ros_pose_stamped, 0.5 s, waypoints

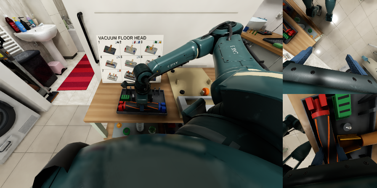R 332 -212 878, 1 0 -100, 80 -60 1, 38. L 363 203 1162, 0 0 -100, 0 100 0, 110. Base. Head -34 49. Camera 94 -44 1301, 55 -37 -75, -57 -82 0
right_pose: {position: {x: 0.3318, y: -0.2124, z: 0.8784}, orientation: {x: 0.895, y: 0.447, z: 0.003, w: 0.003}}
right_gripper: {position: 0.0375}
left_pose: {position: {x: 0.3634, y: 0.2032, z: 1.1623}, orientation: {x: 0.000, y: -1.000, z: 0.000, w: 0.000}}
left_gripper: {position: 0.1100}
base: {forward: 0.0000, left: 0.0000, turn_left: 0.000}
head: {pan: -0.601, tilt: 0.847}

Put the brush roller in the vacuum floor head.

right_pose: {position: {x: 0.3318, y: -0.2125, z: 0.8773}, orientation: {x: 0.895, y: 0.447, z: 0.004, w: 0.003}}
right_gripper: {position: 0.0525}
left_pose: {position: {x: 0.3636, y: 0.2031, z: 1.1622}, orientation: {x: 0.000, y: -1.000, z: 0.000, w: 0.000}}
base: {forward: 0.0000, left: -0.0001, turn_left: 0.000}
head: {pan: -0.600, tilt: 0.847}
